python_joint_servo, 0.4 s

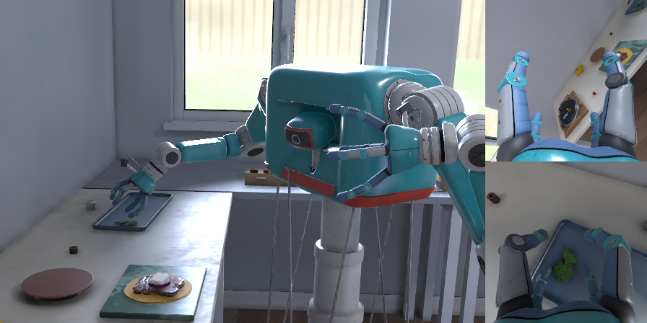R joints -17 51 8 102 44 -45 147, 401 -574 67, 68 -10 -73, -62 -62 -49, 75, tips 0 -44 123, 44 0 123, 0 44 123, -44 0 123. L joints -9 33 53 140 -72 78 -121, 302 359 397, 70 -70 -15, -71 -69 -11, 126, tips 0 73 123, 73 0 123, 0 -73 123, -73 0 123. Torso joints 525. Base. Camera 875 1075 569, -47 -86 -21, -88 48 2
right.servo_j([-0.290, 0.896, 0.136, 1.782, 0.765, -0.778, 2.568])
right.gripper.move(0.075)
right.move_thumb(0.000, -0.044, 0.123)
right.move_index(0.044, 0.000, 0.123)
right.move_middle(0.000, 0.044, 0.123)
right.move_ring(-0.044, 0.000, 0.123)
left.servo_j([-0.156, 0.568, 0.916, 2.438, -1.260, 1.355, -2.112])
left.gripper.move(0.126)
left.move_thumb(0.000, 0.073, 0.123)
left.move_index(0.073, 0.000, 0.123)
left.move_middle(0.000, -0.073, 0.123)
left.move_ring(-0.073, 0.000, 0.123)
torso.move(0.525)
base.move(0.000, 0.000, 0.000)

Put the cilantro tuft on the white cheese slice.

right.servo_j([-0.274, 0.864, 0.134, 1.771, 0.711, -0.793, 2.599])
right.gripper.move(0.073)
right.move_thumb(0.000, -0.043, 0.123)
right.move_index(0.043, 0.000, 0.123)
right.move_middle(0.000, 0.043, 0.123)
right.move_ring(-0.043, 0.000, 0.123)
